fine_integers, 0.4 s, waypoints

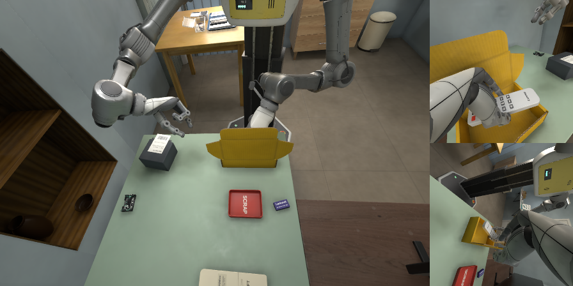R 647 -116 256, 17 62 -76, -97 22 -3, 15, tips 15 28 135, 17 72 136, 7 47 81, -11 43 71. L 533 50 111, 3 -43 -90, -100 -1 -3, 26, tips 13 -19 134, 16 -73 135, 7 -48 67, -11 -46 60. Base. Camera 988 182 715, -53 -31 -79, -33 93 -14
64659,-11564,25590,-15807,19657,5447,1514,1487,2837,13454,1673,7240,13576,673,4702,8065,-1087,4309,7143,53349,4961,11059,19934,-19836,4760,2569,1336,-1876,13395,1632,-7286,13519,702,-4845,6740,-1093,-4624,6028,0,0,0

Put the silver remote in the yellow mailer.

65078,-10960,25196,-15652,19958,5673,1538,1476,2772,13470,1657,7276,13580,656,4706,7997,-1088,4322,7170,53454,6275,10314,20439,-19460,4234,1059,1286,-3074,13195,1777,-6288,13268,699,-4824,6817,-1089,-4544,6095,-2,8,1
